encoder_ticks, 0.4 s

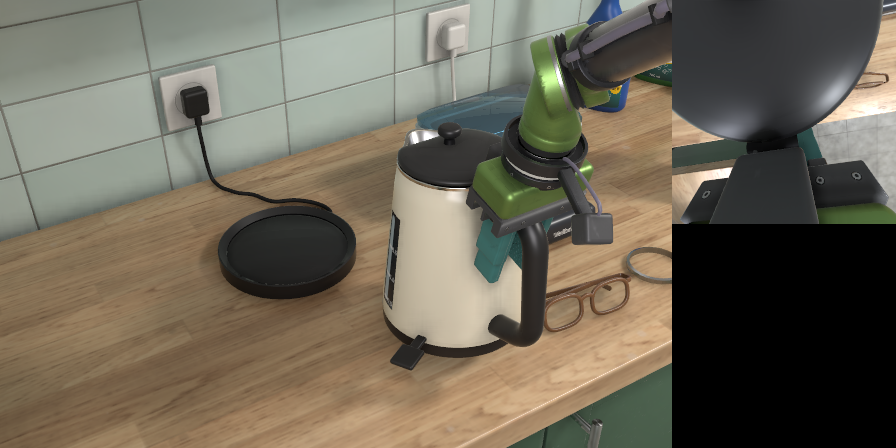R joints 36 9 -23 116 -4 50 -32, 223 -325 156, 17 -17 -97, -71 -71 0, 28. Camera 191 297 615, 25 -79 -56, -96 -28 -4
2459,2146,1791,3371,2007,2611,1683,28

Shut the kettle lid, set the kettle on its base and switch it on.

2456,2117,1789,3369,1995,2621,1686,0
